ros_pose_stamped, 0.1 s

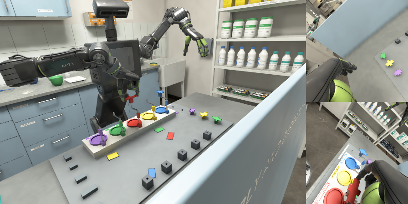R 383 -149 173, 2 3 -100, 1 100 3, 36, tips 15 13 124, 15 81 125, 6 45 63, -10 42 56, -22 42 51. L 414 258 300, 0 0 -100, -100 0 0, 96, tips 15 12 123, 21 -106 124, 4 -106 125, -13 -107 122, -28 -104 102. Base. Camera 961 -511 423, -70 59 -39, 66 75 -6
right_pose: {position: {x: 0.3831, y: -0.1488, z: 0.1734}, orientation: {x: 0.003, y: 1.000, z: 0.014, w: 0.011}}
right_gripper: {position: 0.0357}
right_thumb: {thumb_x: 0.0151, thumb_y: 0.0126, thumb_z: 0.1243}
right_index: {index_x: 0.0150, index_y: 0.0812, index_z: 0.1254}
right_middle: {middle_x: 0.0063, middle_y: 0.0453, middle_z: 0.0625}
right_ring: {ring_x: -0.0101, ring_y: 0.0423, ring_z: 0.0559}
right_little: {little_x: -0.0221, little_y: 0.0421, little_z: 0.0506}
left_pose: {position: {x: 0.4143, y: 0.2577, z: 0.3000}, orientation: {x: 0.708, y: -0.707, z: 0.000, w: 0.001}}
left_gripper: {position: 0.0960}
left_thumb: {thumb_x: 0.0150, thumb_y: 0.0120, thumb_z: 0.1231}
left_index: {index_x: 0.0211, index_y: -0.1056, index_z: 0.1242}
left_middle: {middle_x: 0.0040, middle_y: -0.1062, middle_z: 0.1253}
left_ring: {ring_x: -0.0126, ring_y: -0.1069, ring_z: 0.1215}
left_little: {little_x: -0.0282, little_y: -0.1044, little_z: 0.1022}
base: {forward: 0.0000, left: 0.0000, turn_left: 0.000}

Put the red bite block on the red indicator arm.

right_pose: {position: {x: 0.3828, y: -0.1490, z: 0.1682}, orientation: {x: 0.007, y: 1.000, z: 0.014, w: 0.013}}
right_gripper: {position: 0.0201}
right_thumb: {thumb_x: 0.0159, thumb_y: 0.0276, thumb_z: 0.1225}
right_index: {index_x: 0.0162, index_y: 0.0666, index_z: 0.1237}
right_middle: {middle_x: 0.0063, middle_y: 0.0454, middle_z: 0.0624}
right_ring: {ring_x: -0.0106, ring_y: 0.0418, ring_z: 0.0566}
right_little: {little_x: -0.0217, little_y: 0.0421, little_z: 0.0504}
left_pose: {position: {x: 0.4144, y: 0.2578, z: 0.2999}, orientation: {x: 0.708, y: -0.707, z: 0.000, w: 0.001}}
